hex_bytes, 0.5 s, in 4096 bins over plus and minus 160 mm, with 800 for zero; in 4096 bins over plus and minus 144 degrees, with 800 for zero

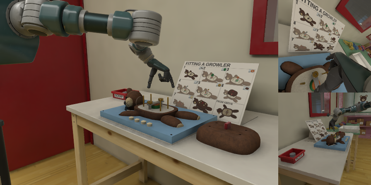R 103 177 1014, 0 100 -1, 100 0 -5, 72, tips 15 -12 123, 15 105 123, 6 43 74, -10 41 66, -21 39 59. Base. Camera 308, 0 20 98, 100 2 0

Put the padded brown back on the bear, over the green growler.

4EBA8B80A8087FF77D9DD80792F76E7FD6AB74F800800800800800800800800800800800800
